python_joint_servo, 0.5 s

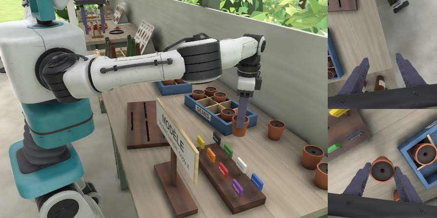R joints 106 47 -114 71 -76 83 -107, 554 -366 110, 0 0 -100, 79 61 0, 55. L joints 142 69 -105 108 -61 115 -68, 341 351 323, 0 0 -100, -93 37 0, 65. Torso joints 370. Base. Camera -71 -824 563, 49 73 -49, 82 -57 -2
right.servo_j([1.858, 0.821, -1.982, 1.244, -1.322, 1.445, -1.863])
right.gripper.move(0.055)
left.servo_j([2.471, 1.200, -1.830, 1.886, -1.059, 2.013, -1.193])
left.gripper.move(0.065)
torso.move(0.370)
base.move(0.000, 0.000, 0.000)

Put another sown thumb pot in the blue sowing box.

right.servo_j([1.964, 0.740, -1.949, 1.441, -1.271, 1.506, -1.594])
right.gripper.move(0.045)
left.servo_j([2.469, 1.201, -1.831, 1.886, -1.061, 2.012, -1.194])
